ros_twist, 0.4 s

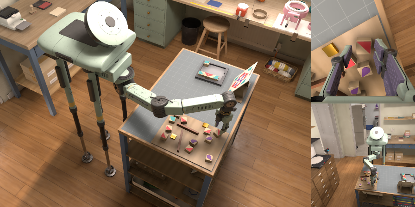R 862 28 75, 0 0 -100, 88 -47 0, 44. Base. Camera 1000 -1073 1455, -30 59 -75, 88 48 2

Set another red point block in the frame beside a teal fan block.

twist: {linear: {x: 0.001, y: -0.003, z: -0.007}, angular: {x: 0.00, y: 0.00, z: 0.00}}
gripper: {position: 0.044}
cmd_vel: {linear: {x: 0.000, y: 0.000}, angular: {z: 0.000}}
